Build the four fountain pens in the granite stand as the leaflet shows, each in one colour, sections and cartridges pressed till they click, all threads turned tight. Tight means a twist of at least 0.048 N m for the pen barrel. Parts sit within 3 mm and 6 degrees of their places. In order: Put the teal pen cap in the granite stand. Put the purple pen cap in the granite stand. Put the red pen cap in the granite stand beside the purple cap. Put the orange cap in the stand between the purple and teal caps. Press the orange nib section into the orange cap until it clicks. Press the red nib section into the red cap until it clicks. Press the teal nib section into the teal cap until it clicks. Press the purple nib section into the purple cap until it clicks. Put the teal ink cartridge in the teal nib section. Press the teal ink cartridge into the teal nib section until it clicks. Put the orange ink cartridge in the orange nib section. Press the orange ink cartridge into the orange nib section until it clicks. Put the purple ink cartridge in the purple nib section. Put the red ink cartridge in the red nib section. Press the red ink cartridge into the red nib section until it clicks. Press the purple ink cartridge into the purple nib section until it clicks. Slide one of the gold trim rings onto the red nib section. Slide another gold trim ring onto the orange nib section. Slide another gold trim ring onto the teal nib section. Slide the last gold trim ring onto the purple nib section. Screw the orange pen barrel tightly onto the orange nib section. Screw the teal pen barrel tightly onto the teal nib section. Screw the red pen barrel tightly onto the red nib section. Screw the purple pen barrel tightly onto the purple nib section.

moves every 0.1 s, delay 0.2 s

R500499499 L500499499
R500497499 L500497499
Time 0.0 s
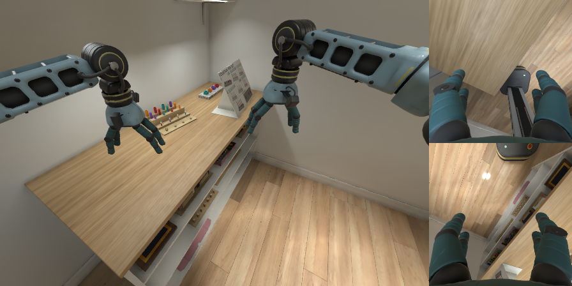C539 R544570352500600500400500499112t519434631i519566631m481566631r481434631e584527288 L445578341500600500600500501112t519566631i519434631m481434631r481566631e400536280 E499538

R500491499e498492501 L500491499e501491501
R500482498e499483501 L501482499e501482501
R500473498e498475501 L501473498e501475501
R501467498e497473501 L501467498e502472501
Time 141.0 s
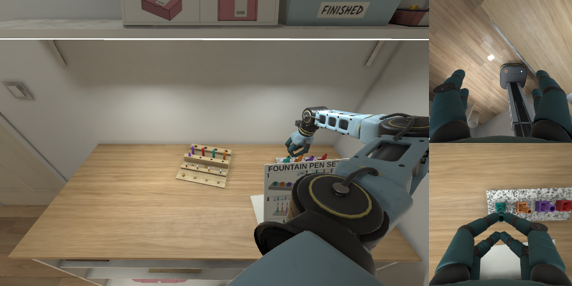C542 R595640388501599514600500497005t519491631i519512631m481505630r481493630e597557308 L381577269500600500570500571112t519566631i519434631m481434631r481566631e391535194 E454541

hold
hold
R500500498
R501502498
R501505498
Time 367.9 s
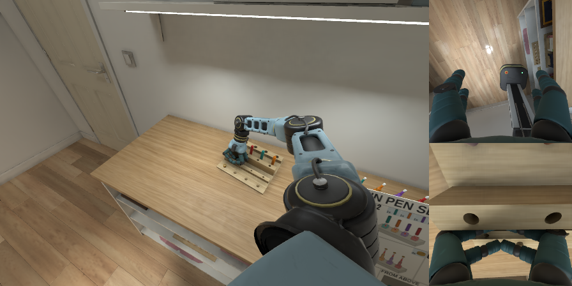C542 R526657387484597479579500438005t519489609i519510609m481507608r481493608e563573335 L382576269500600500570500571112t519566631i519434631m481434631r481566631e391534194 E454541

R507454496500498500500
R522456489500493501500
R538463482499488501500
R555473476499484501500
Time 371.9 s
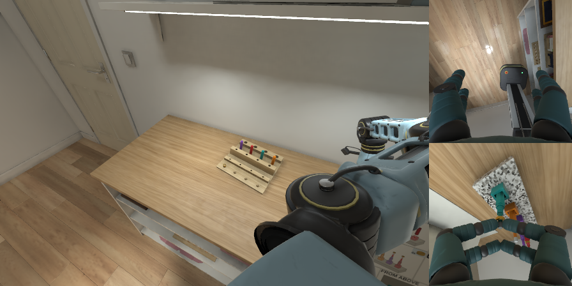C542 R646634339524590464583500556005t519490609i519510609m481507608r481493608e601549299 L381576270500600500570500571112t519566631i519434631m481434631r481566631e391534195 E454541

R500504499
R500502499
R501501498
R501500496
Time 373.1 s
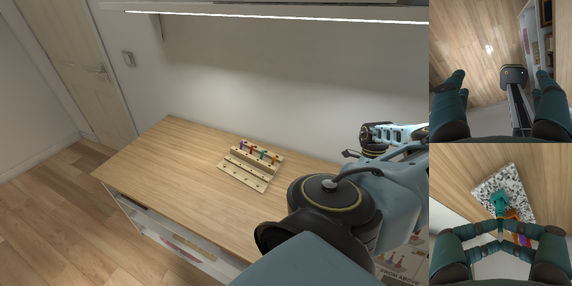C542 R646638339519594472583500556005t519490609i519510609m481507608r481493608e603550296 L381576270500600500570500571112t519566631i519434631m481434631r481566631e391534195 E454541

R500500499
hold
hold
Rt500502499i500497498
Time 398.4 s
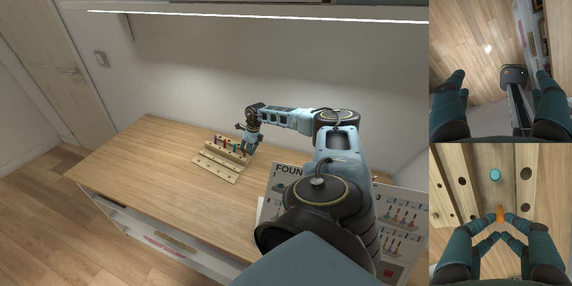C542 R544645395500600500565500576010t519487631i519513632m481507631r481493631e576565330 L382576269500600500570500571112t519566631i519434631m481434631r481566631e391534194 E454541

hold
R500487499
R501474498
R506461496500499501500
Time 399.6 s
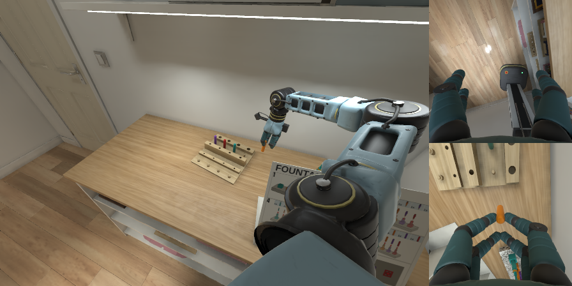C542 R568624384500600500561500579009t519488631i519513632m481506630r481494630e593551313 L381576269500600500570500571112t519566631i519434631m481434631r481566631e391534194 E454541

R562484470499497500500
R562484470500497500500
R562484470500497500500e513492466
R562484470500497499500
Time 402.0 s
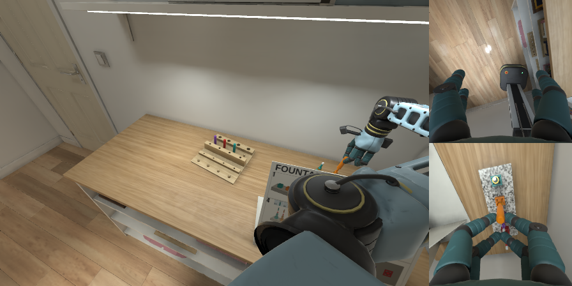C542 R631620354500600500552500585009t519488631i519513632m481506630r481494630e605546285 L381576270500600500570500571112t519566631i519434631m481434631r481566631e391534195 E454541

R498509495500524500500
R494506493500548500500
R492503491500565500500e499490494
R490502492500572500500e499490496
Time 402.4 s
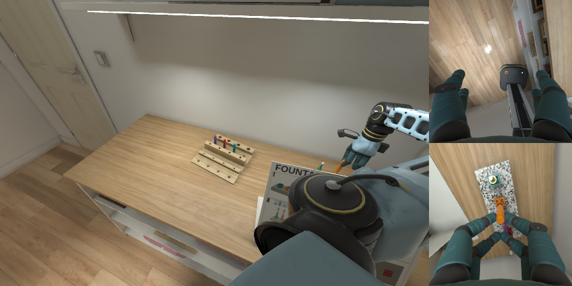C542 R631624353500600500571500570009t519488631i519513632m481506630r481494630e605546285 L381576270500600500570500571112t519566631i519434631m481434631r481566631e391534195 E454541

R489501495500573500500e498489498
R488502498500573500500e497488502
R489502500500573500500e496487505
R489502503500574500500e495488508
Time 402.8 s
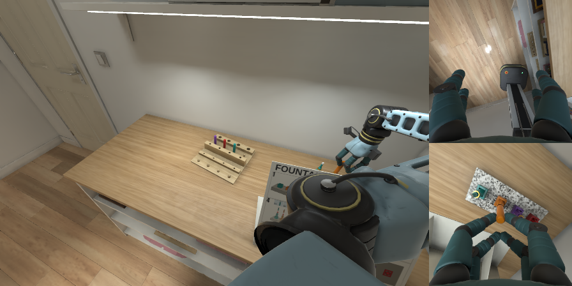C542 R627625352500600500600500492009t519488631i519513632m481506630r481494630e604542284 L381576270500600500570500571112t519566631i519434631m481434631r481566631e391534195 E454541

R490501505500574500500
R492501507500574500500
R494501509500573500500
R497501510500573500500
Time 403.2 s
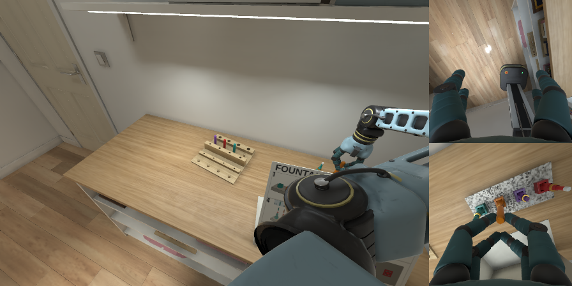C542 R624625354500600500557500418009t519488631i519513632m481506630r481494630e602538288 L381576270500600500570500571112t519566631i519434631m481434631r481566631e391534195 E454541

R499501511500573500500e493495517
R502500511500574500500e493497517
R504500510501574500500e493497517
R507501509501574500500e492497517
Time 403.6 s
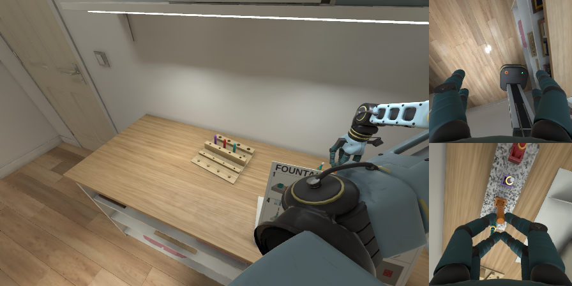C542 R623625358500600500473500404009t519488631i519513632m481506630r481494630e600535294 L381576270500600500570500571112t519566631i519434631m481434631r481566631e391534195 E454541

R509501507501573500500e492497516
R510500505500573500500e493499516
R511501503500574500500
R512501501500574500500
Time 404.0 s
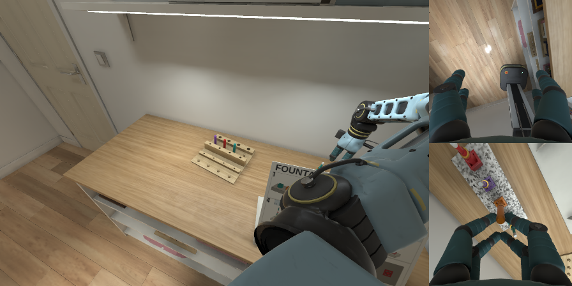C542 R626625361500600499405500470009t519488631i519513632m481506630r481494630e597534299 L381576270500600500570500571112t519566631i519434631m481434631r481566631e391534195 E454541

R512501498501574500500
R512500495501573500500
R510500493501573500500
R509501491500573500500e493495507
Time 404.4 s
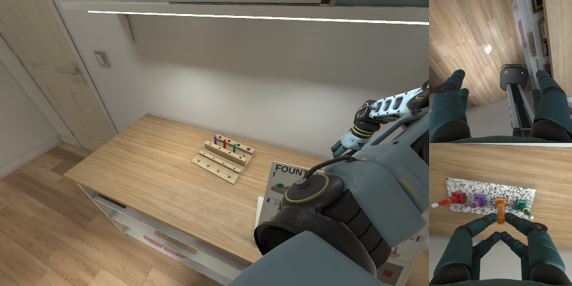C542 R630625360500600499411500546009t519488631i519513632m481506630r481494630e595533304 L381577270500600500570500571112t519566631i519434631m481434631r481566631e391534195 E454541

R507501489500574500500e493493506
R504501488500574500500t500505498i500490496m500495497r500505497e492492505
R502501487500574500500t500502499i500497499m500498499r500502499e490490506
R500500488500570500500t500499500i500501500m500501500r500499500e488489509
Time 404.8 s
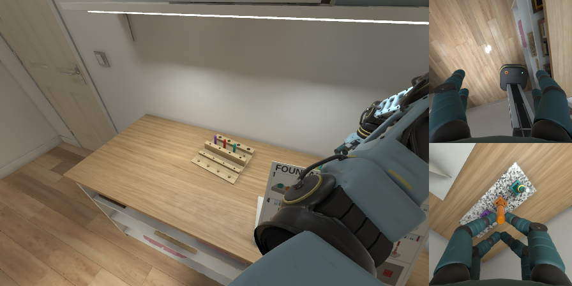C542 R632625357500600500479500598009t519488631i519513632m481506630r481494630e592530306 L381576270500600500570500571112t519566631i519434631m481434631r481566631e391534195 E454541

R499500491500549500500t500497500i500504500m500503500r500497500e490491508
R500500495500526500500t500495500i500505500m500505500r500495500
Rt500493500i500506499m500510500r500490500
Rt500496500i500503500m500509501r500491501
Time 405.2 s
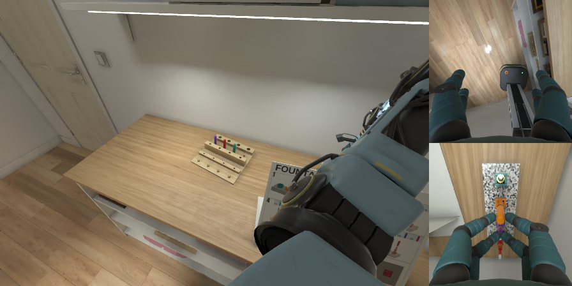C542 R632626354500600500542501591015t518485631i519516632m481509630r481491630e589527308 L381577270500600500570500571112t519566631i519434631m481434631r481566631e391534195 E454541

Rt500499500m500507501r500493501
hold
Rm500502500
R500498501500487500500
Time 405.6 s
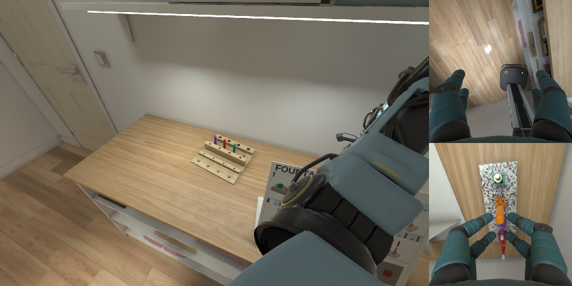C542 R632626354500600500543500590022t518481631i519519632m481517631r481483631e588527308 L381576270500600500570500571112t519566631i519434631m481434631r481566631e391535195 E454541

R501496504500465500500m500501500r500499500
R501495507500445500500
R500494509501435500500
R498493509501432500500
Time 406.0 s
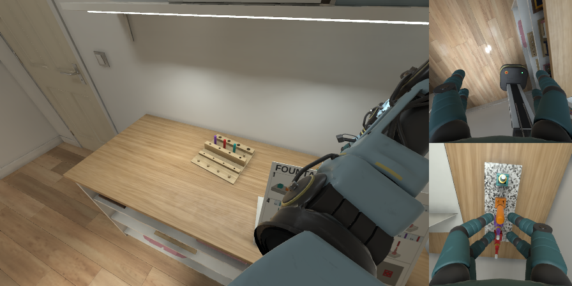C542 R632625356500600499511501599021t518481631i519519632m481518631r481482631e590528307 L381577270500600500570500571112t519566631i519434631m481434631r481566631e391535195 E454541

R496493509500431500500e509507491
R494494508500431500500e509507490
R492496506500431500500
R491498504501431500500
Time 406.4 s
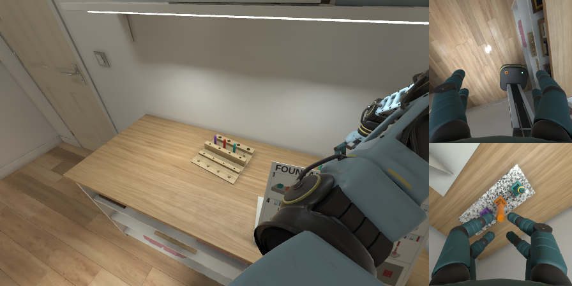C542 R631623359500600499435500576021t518481631i519519632m481518631r481482631e593531304 L381577270500600500570500571112t519566631i519434631m481434631r481566631e391535195 E454541

R490499502501431500500
R489499501500431500500
R489499498500431500500
R490499496500431500500e508505487
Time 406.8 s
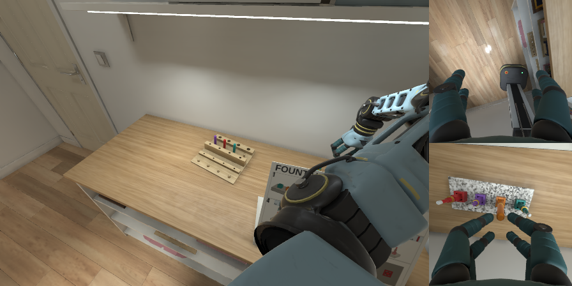C542 R627623361500600500400500503021t518481631i519519632m481518631r481482631e595532301 L381577270500600500570500571112t519566631i519434631m481434631r481566631e391535195 E454541

R490499494501431500500e509504484
R492499492501431500500e509505483
R493499490500431500500e508504483
R495499489500431500500
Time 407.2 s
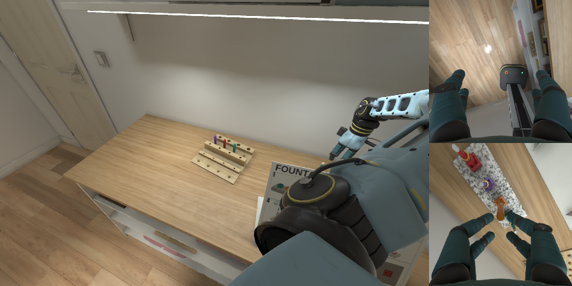C542 R624622359500600500431500428021t518481631i519519632m481518631r481482631e598533296 L381576270500600500570500571112t519566631i519434631m481434631r481566631e391534195 E454541

R497499488500431500500
R499500488500431500500
R502500487500431500500
R504500488500431500500e508511484
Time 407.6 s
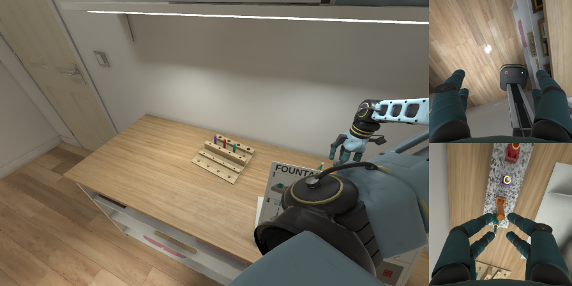C542 R623622356500600500506500400021t518481631i519519632m481518631r481482631e600534290 L381576270500600500570500571112t519566631i519434631m481434631r481566631e391534195 E454541

R506499489500431500500
R508499491500431500500
R509499493500431500500
R510500495500431500500
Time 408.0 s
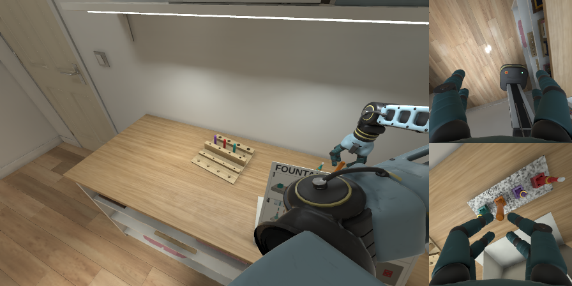C542 R625623352500600500584500446021t518481631i519519632m481518631r481482631e603538285 L381576270500600500570500571112t519566631i519434631m481434631r481566631e391534195 E454541

R511500497500431500500e505516496
R511501499500431500500
R511503501500431500500
R510505503500431500500
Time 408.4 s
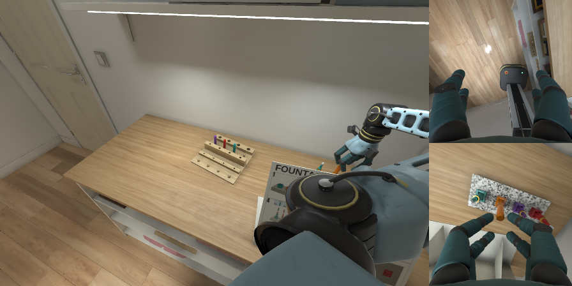C542 R629623352500600500597500525021t518481631i519519632m481518631r481482631e604543283 L381576270500600500570500571112t519566631i519434631m481434631r481566631e391534195 E454541

R509506505500431500500
R506505505500443500500
R503502503501465500500
R501500500
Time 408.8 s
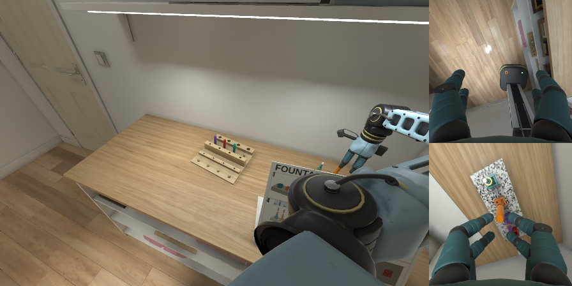C542 R631625354500600499558501581021t518481631i519519632m481518631r481482631e605547286 L381576270500600500570500571112t519566631i519434631m481434631r481566631e391534195 E454541

hold
hold
hold
R500500499t500505500i500494499m500496500r500505500
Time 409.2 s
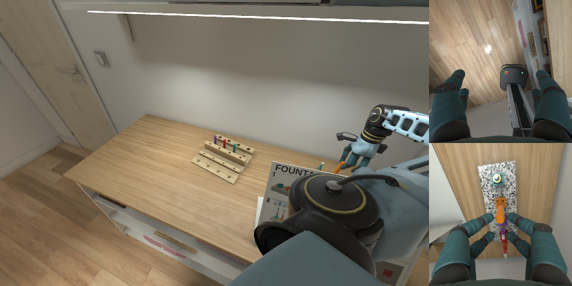C542 R632625354500600500547500588021t518481631i519519632m481518631r481482631e605548286 L381576270500600500570500571112t519566631i519434631m481434631r481566631e391534195 E454541

R500501499
Ri500494499m500495500r500505500
Rt500505500i500495500m500495500r500505500
Rt500499500i500500501m500496500r500505500
Rt500499500i500501500m500495500r500505500
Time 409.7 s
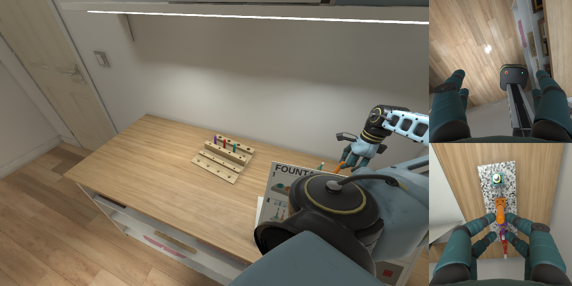C542 R632625354500600500547500588013t518486631i519514631m481514631r481486631e605548286 L381576270500600500570500571112t519566631i519434631m481434631r481566631e391534195 E454541

R500500499m500495500r500505500
Ri500500499r500505500
Rm500495500r500505500
R499499498500504500500t500501499i500498499m500499499r500501499
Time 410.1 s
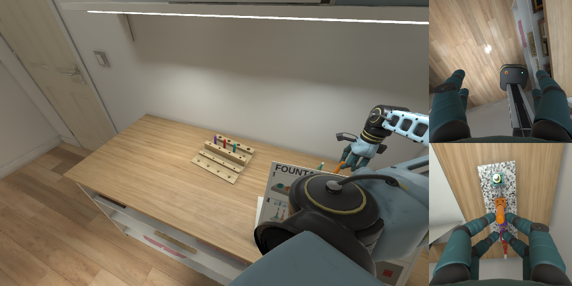C542 R632626354500600500547500588014t518485631i519515631m481509631r481492631e605548286 L381576270500600500570500571112t519566631i519434631m481434631r481566631e391534195 E454541

R497499495500523500500t500505498i500493497m500494497r500505497e501499498
R495499493500545500500t500508497i500488496m500490495r500510495e501497495
R493500492500561500500i500488496m500489495r500511495
R491499493500567500500t500507498
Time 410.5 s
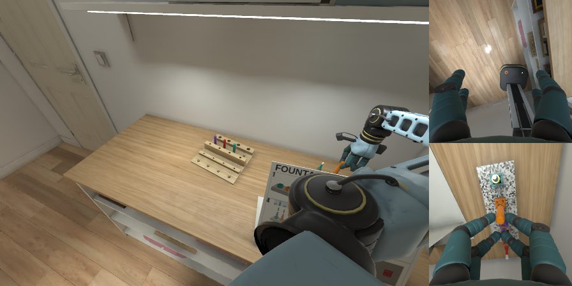C542 R631626354500600500560500580011t518486630i519513630m481507630r481494630e605547285 L381576270500600500570500571112t519566631i519434631m481434631r481566631e391534195 E454541

R490499494500569500500
R489499497500570500500
R489499499500570500500e497489503
R489499502500570500500
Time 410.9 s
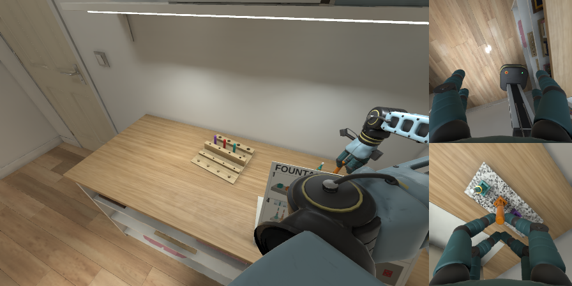C542 R628626352500600500599500514009t518487630i519513631m481506630r481495630e604543284 L381576270500600500570500571112t519566631i519434631m481434631r481566631e391535195 E454541

R490500504500570500500
R491500505500570500500
R493499507501570500500
R495499508501569500500e494492513
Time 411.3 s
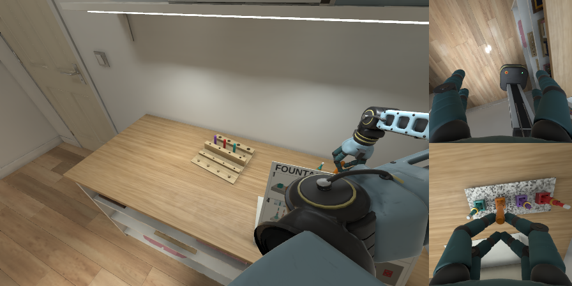C542 R624626353500600500576500435009t518487630i519513631m481506630r481495630e603539287 L381576270500600500570500571112t519566631i519434631m481434631r481566631e391534195 E454541

R497499509501569500500e495495514
R500499509500569500500
R502499509500570500500
R504500509500570500500
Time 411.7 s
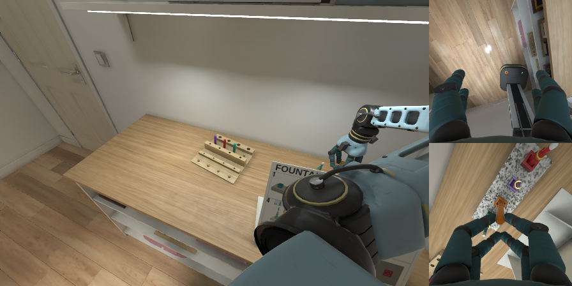C542 R623626356500600500504500400009t518487631i519513631m481506630r481495630e601536292 L381576270500600500570500571112t519566631i519434631m481434631r481566631e391534195 E454541

R506500508500570500500
R508499507500569500500
R509499505500569500500e493499513
R510499503501569500500e495500511
